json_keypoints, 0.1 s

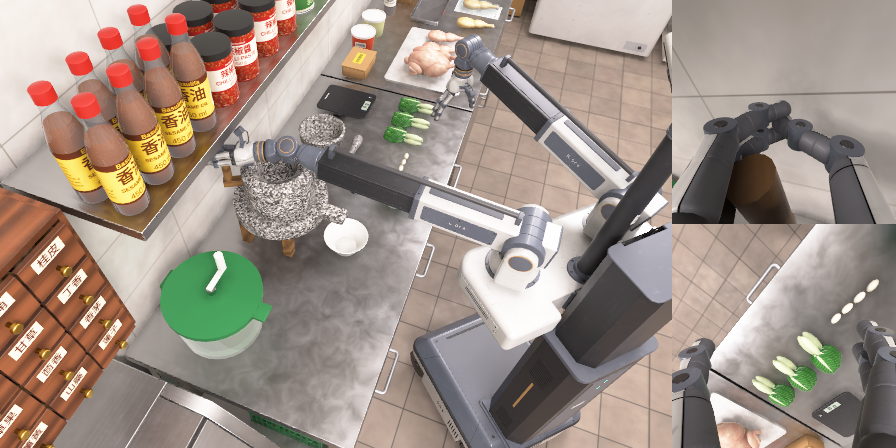R 663 -12 232, 0 0 -100, 0 100 0, 126, tips 0 -75 146, 12 74 147, -12 74 147. L 654 850 345, 43 89 -12, 86 -45 -23, 0, tips 0 -2 139, 12 -2 144, -12 -2 144. Camera -446 923 1349, 57 -25 -79, -40 -92 1
{"right": {"points": [663.1, -11.9, 351.8, 662.9, -85.1, 231.9, 663.0, 61.0, 231.7], "thumb": [0.0, -74.9, 145.6], "index": [11.5, 73.6, 146.7], "middle": [-11.5, 73.6, 146.7]}, "left": {"points": [602.5, 742.3, 360.1, 662.8, 845.1, 342.8, 645.6, 854.0, 347.5], "thumb": [0.0, -1.8, 139.3], "index": [11.5, -2.0, 143.6], "middle": [-11.5, -2.1, 144.1]}}

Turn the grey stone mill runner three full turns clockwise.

{"right": {"points": [663.3, -12.0, 351.6, 663.1, -85.1, 231.7, 663.1, 61.0, 231.6]}, "left": {"points": [644.3, 710.6, 360.0, 712.4, 808.3, 342.5, 695.9, 818.6, 347.2], "thumb": [0.0, -11.8, 133.3], "index": [11.5, 7.0, 138.6], "middle": [-11.5, 9.9, 138.1]}}
